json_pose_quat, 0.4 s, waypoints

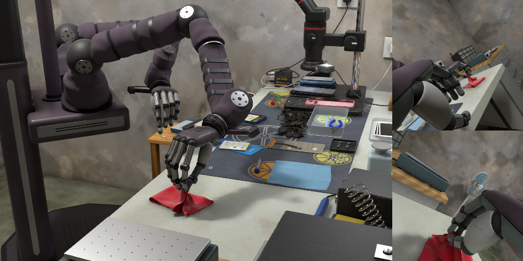R 174 -793 57, -46 -29 -84, -76 -37 54, 0, tips 15 35 140, 21 47 142, 4 46 141, -13 42 136, -28 45 121. L 225 -434 75, -17 -65 -74, 9 74 -67, 30, tips 15 -20 140, 21 -65 141, 4 -65 141, -13 -65 136, -27 -68 121. Camera -153 -1778 564, 32 88 -34, 94 -35 -3
{"right": {"position": [0.174, -0.793, 0.057], "rotation": [0.252, 0.817, -0.504, -0.124], "gripper": 0.000, "thumb": [0.015, 0.035, 0.140], "index": [0.021, 0.047, 0.142], "middle": [0.004, 0.046, 0.141], "ring": [-0.013, 0.042, 0.136], "little": [-0.028, 0.045, 0.121]}, "left": {"position": [0.225, -0.434, 0.075], "rotation": [0.063, -0.071, -0.930, 0.355], "gripper": 0.030, "thumb": [0.015, -0.020, 0.140], "index": [0.021, -0.065, 0.141], "middle": [0.004, -0.065, 0.141], "ring": [-0.013, -0.065, 0.136], "little": [-0.027, -0.068, 0.121]}}

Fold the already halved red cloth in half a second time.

{"right": {"position": [0.178, -0.794, 0.054], "rotation": [0.256, 0.818, -0.500, -0.121], "thumb": [0.017, 0.055, 0.134], "index": [0.019, 0.035, 0.136], "middle": [0.005, 0.039, 0.138]}, "left": {"thumb": [0.015, -0.021, 0.140]}}
